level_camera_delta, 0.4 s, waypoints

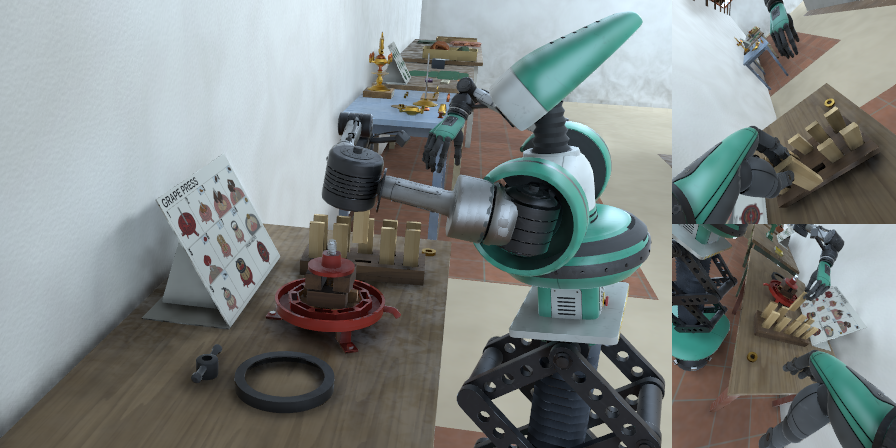R 332 488 2017, 0 100 1, -64 0 -77, 95, tips 15 -9 124, 21 100 126, 4 102 125, -13 103 121, -28 102 104. L 79 490 1650, -1 100 1, -12 1 -99, 7, tips 16 -41 124, 23 -64 127, 4 -63 126, -10 -40 67, -22 -39 60. Base. Camera 697, 1 32 95, 100 -4 0

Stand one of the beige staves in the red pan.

R500500500500500500501t500500500i500503499r500500500l500500500 L469423381499503500493t499489496i500504499m500506498r500499500l500500500 B500500500
